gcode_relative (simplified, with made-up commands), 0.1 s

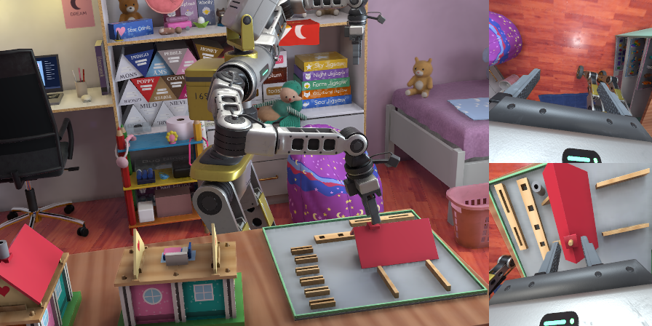R 461 -380 918, 24 10 -97, 37 -93 0, 40. L 362 420 1151, 0 0 -100, 0 -100 0, 110. Base. Camera 518 -1765 1608, -25 90 -36, 97 24 -6

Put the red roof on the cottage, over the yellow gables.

T1 G91 G1 X0.3 Y-0.6 Z-6.4
